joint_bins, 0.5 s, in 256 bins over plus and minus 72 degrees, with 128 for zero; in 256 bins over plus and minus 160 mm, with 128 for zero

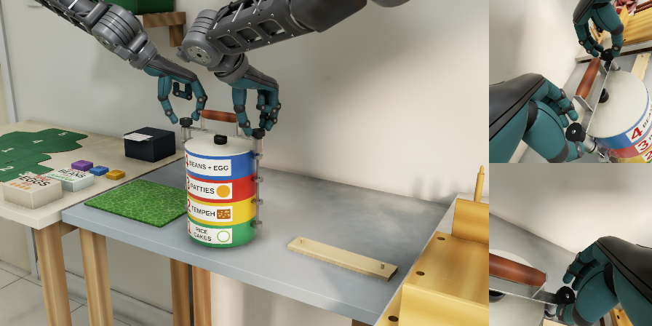R joints -43 29 -63 116 -73 -77 100, 65 -85 1018, 12 -4 -99, 96 -27 13, 29, tips 16 25 124, 24 70 125, 6 69 125, -10 43 56. L joints -19 57 -80 126 -57 -43 72, 59 91 1017, 9 -9 -99, -71 69 -13, 29, tips 15 -25 124, 24 -69 125, 5 -69 125, -11 -43 56. Torso joints 676. Base. Camera -814 -603 1294, 80 50 -33, 53 -85 0

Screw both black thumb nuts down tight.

159 173 114 145 164 197 65 82 128 128 128 128 128 128 128 129 128 128 126 135 100 82 147 110 111 60 179 81 128 128 128 128 127 129 129 127 128 128 130 135 127 128 128 128
